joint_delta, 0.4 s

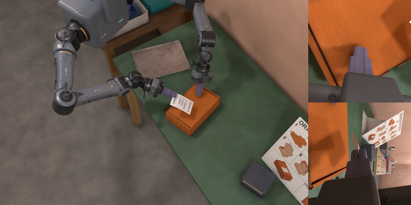R joints 89 51 -114 126 9 -51 -2, 559 -89 172, 87 37 -32, 29 13 95, 0. L joints 81 27 -81 77 -63 0 107, 620 41 90, 21 -48 -85, -54 -78 31, 0. Torso joints 309. Base. Camera 1153 -822 1618, -38 37 -85, 77 63 -7

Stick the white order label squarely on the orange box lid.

R460338521425547263531500 L497499498499502498499500 T501 B500500500
